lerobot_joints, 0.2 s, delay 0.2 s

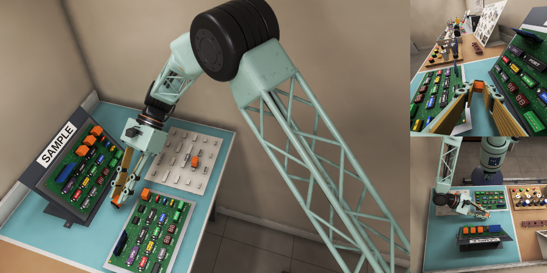R joints 32 52 92 52 72 -133, 797 -188 59, 15 79 -59, 93 -31 -18, 26. Torso joints 28. Camera 388 162 907, 20 -60 -77, -95 -31 -1
{"j1.pos": 32.5, "j2.pos": 52.3, "j3.pos": 92.5, "j4.pos": 52.0, "j5.pos": 72.0, "j6.pos": -132.7, "grip.pos": 15, "t1.pos": 27.6}

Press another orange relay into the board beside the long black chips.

{"j1.pos": 26.6, "j2.pos": 48.7, "j3.pos": 89.6, "j4.pos": 34.9, "j5.pos": 69.2, "j6.pos": -95.9, "grip.pos": 9, "t1.pos": 27.6}
